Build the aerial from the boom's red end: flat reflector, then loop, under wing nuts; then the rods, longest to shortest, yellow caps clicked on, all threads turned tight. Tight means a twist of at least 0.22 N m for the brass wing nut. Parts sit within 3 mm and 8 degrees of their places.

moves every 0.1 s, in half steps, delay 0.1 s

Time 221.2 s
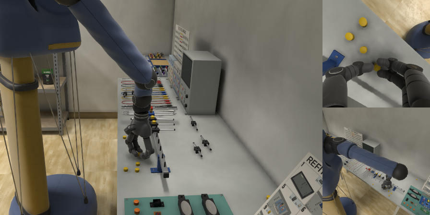C521 R487662526500600500432500573005t500483659i515510659m485513660e430495480

R504418512498496499500e471472492
R512410524499490502500m500496498
R523406544499484502500t500503498i500498499e506472502
R536424569500482500500t500504498e531492508
R548452589500482500500e570508518
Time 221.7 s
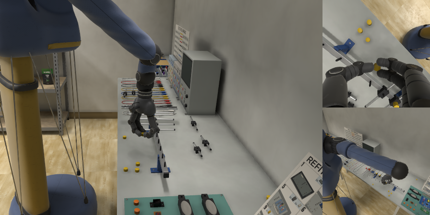C521 R491639533501600499426501567004t500484658i515509659m485512660e424486478

R555474598499482502500i500498500e594512528
R555488598499482502500e605518534
R539504574499486502500e583522530
R520514541500492500500
R504514517
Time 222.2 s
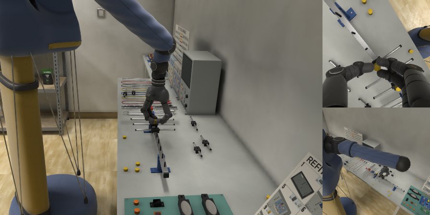C521 R504636556500600499416500555004t500484658i515509660m485513660e448489486

R497504503
R497498501
hold
hold
hold
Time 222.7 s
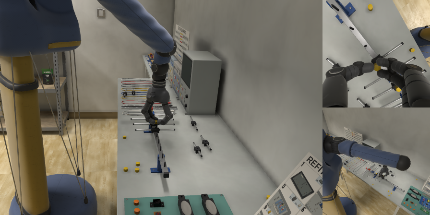C521 R504637557500600499416501554004t500484658i515509660m485513660e449489486

hold
R496496500
hold
hold
hold
